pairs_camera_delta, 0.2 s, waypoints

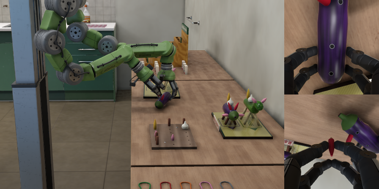R 89 -22 2028, 67 68 29, -29 -12 95, 6, tips 18 -11 147, 18 11 147, -18 5 145, -18 -6 145. L 126 11 2173, -1 97 25, -93 -10 36, 43, tips 19 29 146, 18 -30 146, -18 -30 146, -18 29 147. Base. Camera 646, 0 -96 -27

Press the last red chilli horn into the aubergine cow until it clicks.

R: position x=-12 y=-7 z=+48 rotation rx=-0.6 ry=-1.6 rz=-1.7 grip=-6 thumb thumb_x=+0 thumb_y=+13 thumb_z=-6 index index_x=+0 index_y=-19 index_z=-9 middle middle_x=+0 middle_y=-13 middle_z=-7 ring ring_x=+0 ring_y=+14 ring_z=-7 | L: position x=+0 y=+0 z=+0 rotation rx=-0.1 ry=+0.0 rz=+0.0 grip=-15 thumb thumb_x=+1 thumb_y=-25 thumb_z=-9 index index_x=-2 index_y=+35 index_z=-14 middle middle_x=-2 middle_y=+34 middle_z=-12 ring ring_x=-2 ring_y=-33 ring_z=-12 | base forward=+0 left=+0 turn_left=+0.0
